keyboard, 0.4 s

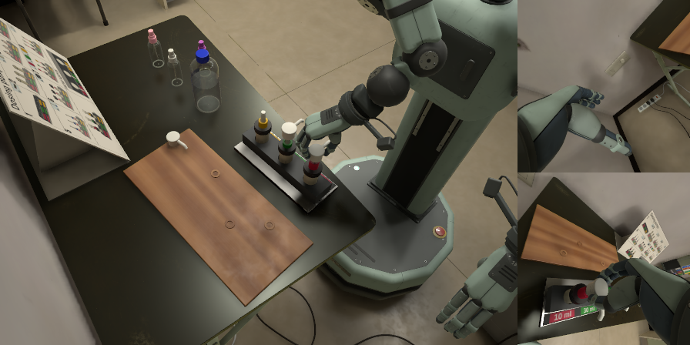R 127 678 510, -1 100 3, -100 -1 -1, 24, tips 13 21 104, 20 58 105, 6 58 105, -8 36 47. L 311 612 193, 0 100 0, 73 0 69, 81, tips 13 10 103, 18 -89 104, 3 -89 105, -11 -90 102. Base. Camera 827, 1 83 56, 100 -1 0

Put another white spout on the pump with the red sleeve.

R> z6 thumb 1 -5 0 index 0 6 0 middle 0 5 0
